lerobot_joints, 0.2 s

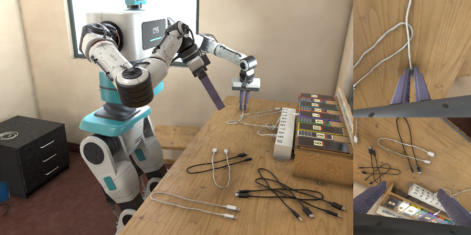R joints 70 39 -64 137 57 -101 61, 422 -104 224, 51 14 -85, -39 92 -8, 128. L joints 53 60 -68 95 57 -95 137, 427 436 21, -8 33 -94, -97 -22 0, 11. Torso joints 355. Base. Camera 663 -1071 557, -35 86 -37, 93 37 0
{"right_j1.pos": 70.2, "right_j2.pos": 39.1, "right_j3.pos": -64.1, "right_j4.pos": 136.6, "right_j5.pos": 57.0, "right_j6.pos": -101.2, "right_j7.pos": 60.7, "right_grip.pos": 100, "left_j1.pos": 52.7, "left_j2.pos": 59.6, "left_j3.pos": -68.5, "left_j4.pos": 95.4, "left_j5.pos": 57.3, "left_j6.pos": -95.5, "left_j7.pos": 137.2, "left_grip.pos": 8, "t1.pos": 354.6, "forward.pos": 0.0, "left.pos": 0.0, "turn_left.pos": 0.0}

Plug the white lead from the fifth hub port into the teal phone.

{"right_j1.pos": 70.2, "right_j2.pos": 39.1, "right_j3.pos": -64.1, "right_j4.pos": 136.6, "right_j5.pos": 56.9, "right_j6.pos": -101.1, "right_j7.pos": 60.7, "right_grip.pos": 100, "left_j1.pos": 57.8, "left_j2.pos": 61.1, "left_j3.pos": -67.8, "left_j4.pos": 99.0, "left_j5.pos": 60.9, "left_j6.pos": -100.9, "left_j7.pos": 137.5, "left_grip.pos": 0, "t1.pos": 354.9, "forward.pos": 0.1, "left.pos": 0.0, "turn_left.pos": 0.0}
